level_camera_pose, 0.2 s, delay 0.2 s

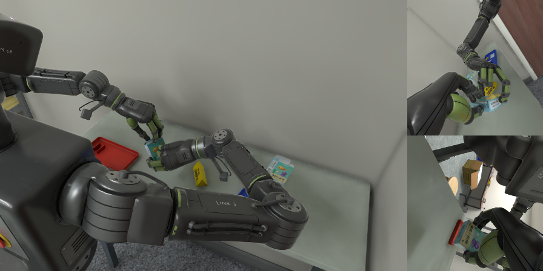R -121 684 699, -58 48 66, -75 0 -66, 51, tips 15 14 124, 24 80 126, 6 80 126, -10 43 56, -22 42 51. L -151 627 725, 30 95 0, -92 29 26, 12, tips 15 -33 124, 24 -60 125, 6 -60 125, -10 -40 66, -22 -39 59. Base. Camera 773, 1 65 76, 100 -1 0
R470671425442548566425500434051t500500500i500500500m500500500r500500500l500500500 L462657431530595500408529526012t500500500i500500500m500500500r500500500l500500500 B500500500

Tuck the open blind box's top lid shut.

R470671425442548566425500434036t501518497i499491499m501492498 L463657430534594505409532525012i500501500l500499500
